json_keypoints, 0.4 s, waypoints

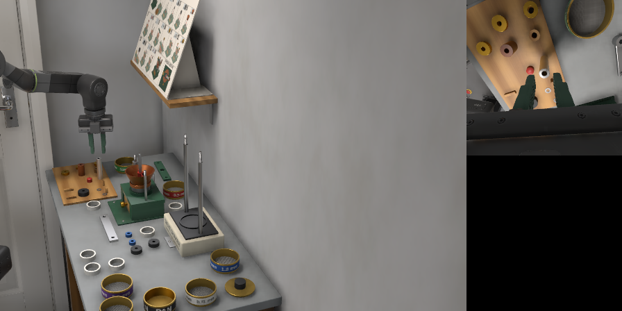R 492 -298 119, 0 0 -100, 32 -95 0, 26. Base. Camera -1303 -1129 989, 89 18 -42, 21 -98 2
{"arm": {"points": [491.7, -297.8, 239.3, 484.5, -276.5, 119.3, 499.3, -319.7, 119.4]}, "base": [0.0, 0.0, 0.000]}

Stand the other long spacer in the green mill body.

{"arm": {"points": [492.0, -298.1, 199.7, 483.8, -273.8, 79.7, 500.5, -322.8, 79.8]}, "base": [0.2, 0.1, 0.000]}
